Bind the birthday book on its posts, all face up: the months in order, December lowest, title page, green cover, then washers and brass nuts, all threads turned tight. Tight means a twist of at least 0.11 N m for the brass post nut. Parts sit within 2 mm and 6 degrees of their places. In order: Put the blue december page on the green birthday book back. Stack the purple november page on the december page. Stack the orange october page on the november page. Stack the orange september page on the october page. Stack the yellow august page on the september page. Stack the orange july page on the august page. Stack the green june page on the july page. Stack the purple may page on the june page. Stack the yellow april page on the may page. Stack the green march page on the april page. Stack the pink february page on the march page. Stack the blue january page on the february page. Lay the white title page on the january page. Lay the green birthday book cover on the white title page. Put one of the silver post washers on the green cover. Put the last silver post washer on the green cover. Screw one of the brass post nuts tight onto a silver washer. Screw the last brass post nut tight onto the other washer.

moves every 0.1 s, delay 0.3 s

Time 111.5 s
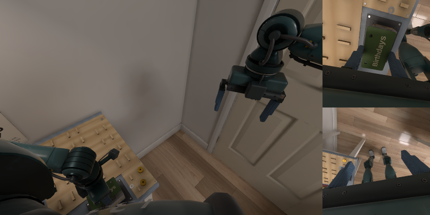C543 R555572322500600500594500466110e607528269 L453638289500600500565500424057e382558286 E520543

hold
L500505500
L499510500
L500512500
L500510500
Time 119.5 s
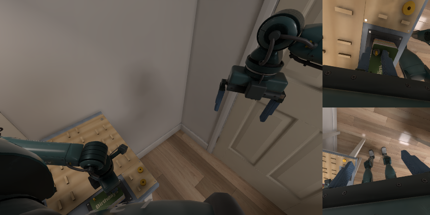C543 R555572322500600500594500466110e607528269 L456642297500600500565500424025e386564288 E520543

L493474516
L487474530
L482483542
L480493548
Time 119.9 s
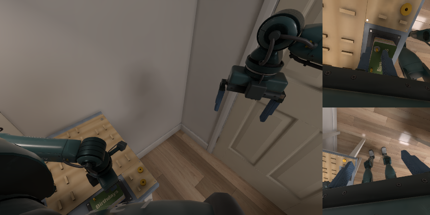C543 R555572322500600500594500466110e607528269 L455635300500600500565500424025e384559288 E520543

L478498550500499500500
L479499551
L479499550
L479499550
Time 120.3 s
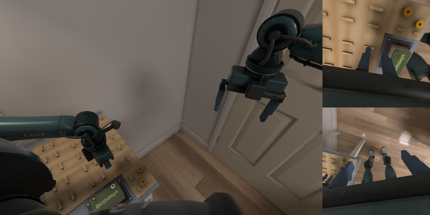C543 R555572322500600500594500466110e607528269 L447631319500600500565500424025e382553289 E520543

L478499550e508504511
L478499550
L479499550
L479499550
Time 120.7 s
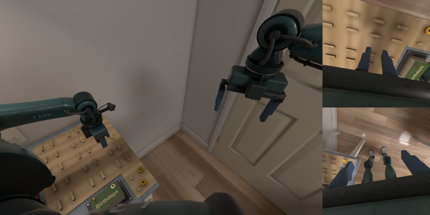C543 R555572322500600500594500466110e607528269 L438631340500600499565500424025e385554292 E520543

L479499550
L478499550
L478500550
L479499549
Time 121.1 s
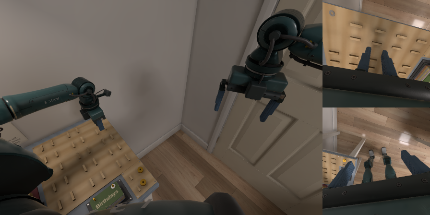C543 R555572322500600500594500466110e607528269 L429630362500600499565500424025e392559299 E520543

L481499545
L484500539
L488500528
L492500517
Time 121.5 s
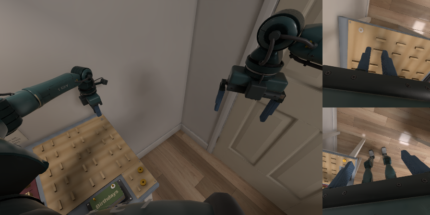C543 R555572322500600500594500466110e608528269 L420630382500600499565499424025e405562310 E520543

L495500509
hold
hold
hold
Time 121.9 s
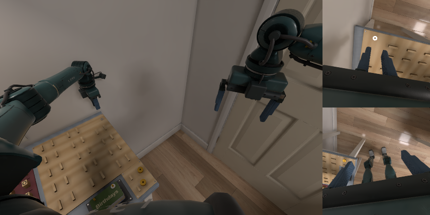C543 R555572322500600500594500466110e607528269 L416630391499600499565500424025e416561317 E520543

hold
R500505500e500505500 L500505500e500504500
R500513500e500513500 L500513500e500512500
R500521500e500520500 L501521500e501520501
R500526500e500523500 L500526500e503523501
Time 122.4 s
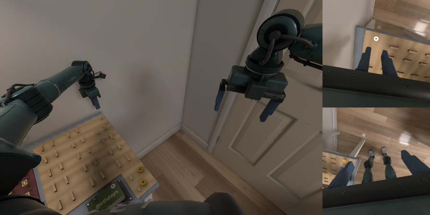C543 R555572322500600500594500466110e607528269 L416630391499600500565500424025e416561317 E520543

R500524500e500522500 L500524500e503521501
R500519500e500519500 L500519500e501518501
R500516500e500517500 L500516500e499517500
R500516500e500517500 L500516500e499517500
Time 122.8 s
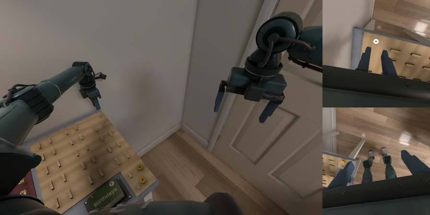C542 R556577328500600500594500465110e608532274 L417635397499600499565500424025e417565324 E520543

R500514500e500515500 L500513500e498516500
Re499510500 L500507500e497511500
Le497505500
hold
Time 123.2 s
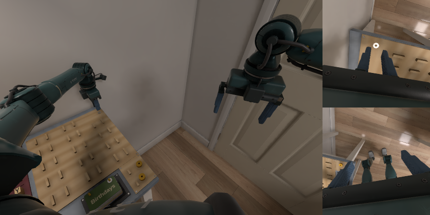C544 R556580326500600500595500468110e610535274 L416637391499600500567500426025e417568318 E520543

hold
hold
L500506500
L500512500
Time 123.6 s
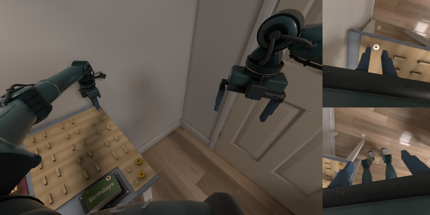C543 R556575325500600500594500466110e609531273 L417633393499600500566501425025e417564319 E520543

L500515500
L500514501
L500511501
L500507501
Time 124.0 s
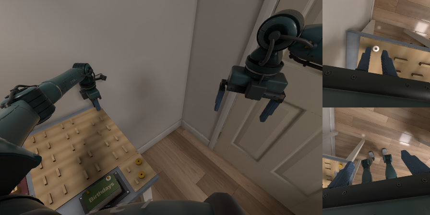C543 R556576325500600500594500466110e609531273 L417637393499600500566500425025e419565320 E520543

L500504500
hold
hold
L500502500500501500485
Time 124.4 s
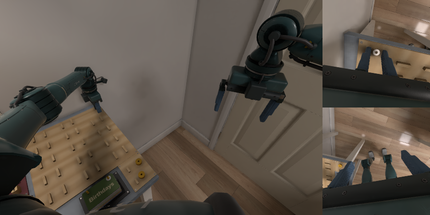C543 R556576325500600500594500466110e609531273 L417640393499600500566500425025e422566321 E520543

hold
L500502500500500500500
hold
hold
L499502500500500500494
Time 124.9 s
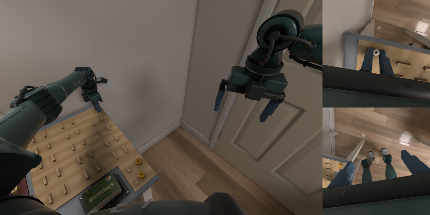C543 R556576325500600500594500466110e609531273 L417640393499600500565500424015e422566321 E520543

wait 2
R500498500 L500500500
R500492500e500491500 L500494499e499493500
R500483500e500482500 L499484499e500483500
R500476500e500475500 L499475500e500476500
R500473500e499475500 L500473500e498475500
R500473501e499475500 L500473500e496475499
